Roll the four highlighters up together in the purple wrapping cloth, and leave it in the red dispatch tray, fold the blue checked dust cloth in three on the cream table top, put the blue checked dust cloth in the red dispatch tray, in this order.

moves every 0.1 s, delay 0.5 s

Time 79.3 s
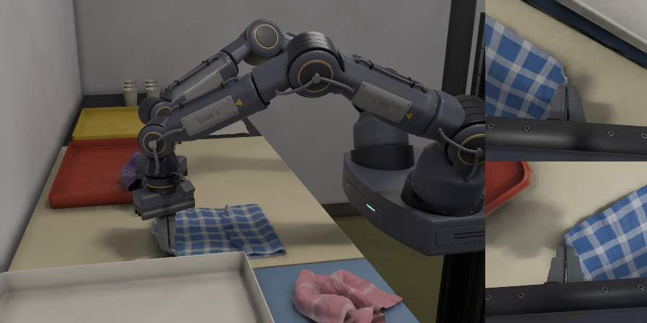C518 R455625543503600499597497477002e512531585 L463625496502600502415503447003e532530487

R540494505501481512500 L541495506495519511500
R540504506502481512500 L541504506495519511500
R541512506503481512500 L542511506493519511500e522477518
R540515505504482512500 L540515506492518510500e516482531
R536515504504484511500e523486469 L536515506493516509500e511488542
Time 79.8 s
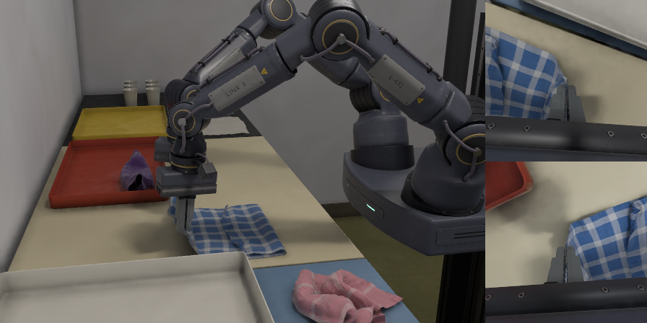C518 R466614545487599498599513497002e524510591 L475614498487599498407487464003e547508485

R530513503504487510500 L531513505494513507500
R526511504504489508500e530494449 L527512505494511506500
R522508505504491505500e519498468 L521509504495509505500
R517507504503493504500e502501493 L516506503496507504500
R512506502502495505500e490503508 L513506502497506504500
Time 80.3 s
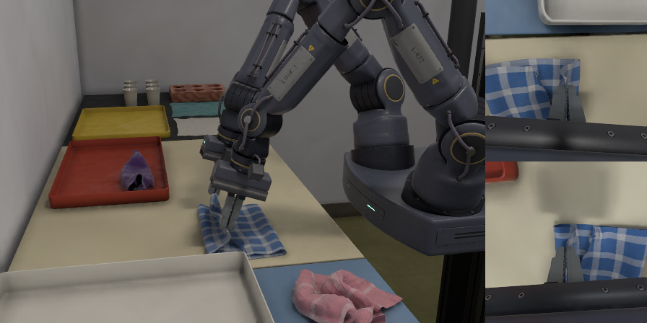C518 R487618548466594494589534530002e538498584 L496618501467594494406467499002e558497497

R511505500501495505518e488504510 L513506501497505504517
R510503500501495504500e490504508 L511503501497504503500
R507502500501496503500e493503505 L507502501498503502500
R504501500e496502502 L504501500
Re499501501
